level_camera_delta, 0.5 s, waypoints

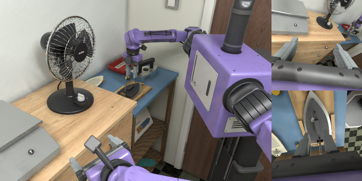R 13 650 1230, 0 100 0, 85 0 -52, 35. L -77 455 450, -46 36 81, 80 -22 56, 94. Base. Camera 775, 3 52 85, 100 -5 0

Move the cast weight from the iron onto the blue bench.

R500579500500500500500 L500500500 B500500500
